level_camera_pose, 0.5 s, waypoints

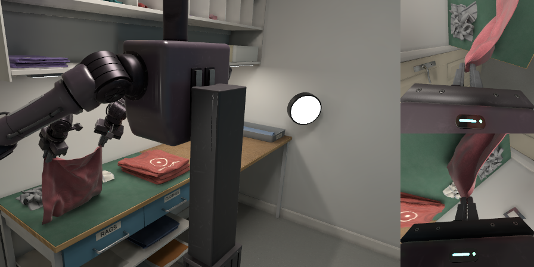R -420 415 1239, -49 79 37, -86 -38 -35, 2. L -564 416 1050, -50 79 36, 64 61 -47, 11. Base. Camera 1517, 1 28 96, 100 -3 0
R395604560451579537414462465002 L359604513450579536564561453011 B500500500

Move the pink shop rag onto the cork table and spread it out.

R396589565436561547423446466001 L358589516437561547550579464007 B500499500
